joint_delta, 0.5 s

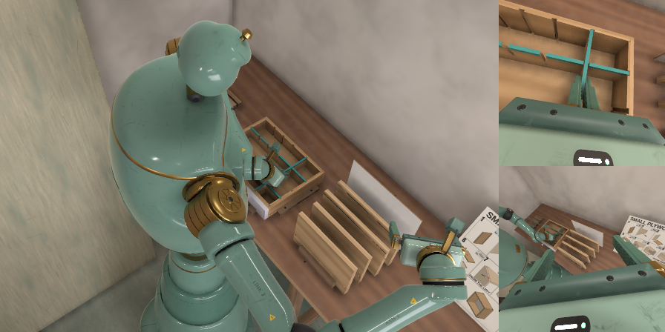R joints 54 69 -27 92 -88 99 -78, 458 -334 570, 28 79 -55, 94 -34 -1, 110. L joints 14 33 -75 92 3 -89 -42, 332 233 43, 62 32 -72, 46 -89 0, 5. Torso joints 528. Base. Camera -49 -840 1566, 14 59 -80, 98 -18 4

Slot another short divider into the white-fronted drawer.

L500502502506503496498517 B500500500
